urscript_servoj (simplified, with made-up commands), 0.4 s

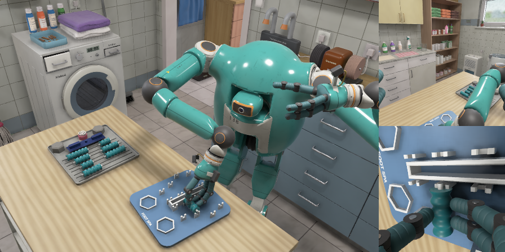R joints 96 31 -82 95 -122 89 114, 534 -23 55, 45 -18 -88, -77 42 -48, 18, tips 0 -18 146, 12 17 146, -12 17 146. L joints 47 66 14 120 110 -54 79, 444 175 453, 46 -88 -7, -89 -46 -3, 126, tips 0 75 145, 12 -74 147, -12 -74 147. Torso joints 463. Base. Camera 1205 297 855, -73 -38 -56, -47 88 3
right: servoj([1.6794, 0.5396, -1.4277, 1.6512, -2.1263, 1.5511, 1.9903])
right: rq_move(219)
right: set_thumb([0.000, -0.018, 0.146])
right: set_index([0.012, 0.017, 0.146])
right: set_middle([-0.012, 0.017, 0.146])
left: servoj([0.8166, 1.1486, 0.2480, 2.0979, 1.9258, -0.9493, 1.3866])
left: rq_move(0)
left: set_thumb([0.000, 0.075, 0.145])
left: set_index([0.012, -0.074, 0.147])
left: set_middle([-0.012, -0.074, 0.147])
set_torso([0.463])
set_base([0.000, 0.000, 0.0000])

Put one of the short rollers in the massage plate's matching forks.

right: servoj([1.6820, 0.4989, -1.4445, 1.5935, -2.1140, 1.5671, 1.9621])
right: rq_move(249)
right: set_thumb([0.000, -0.012, 0.144])
right: set_index([0.012, 0.013, 0.145])
right: set_middle([-0.012, 0.013, 0.145])
